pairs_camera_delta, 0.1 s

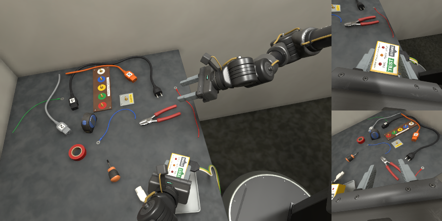R 59 -67 817, -79 21 58, 16 -83 53, 56. L 36 177 747, 27 -37 89, 96 20 -21, 59. Base. Camera 849, -7 -54 -84

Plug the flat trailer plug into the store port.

R: position x=+0 y=+0 z=+0 | L: position x=-3 y=+26 z=+14 rotation rx=-0.2 ry=+0.2 rz=+0.3 grip=-10 | base forward=+0 left=+0 turn_left=+0.0
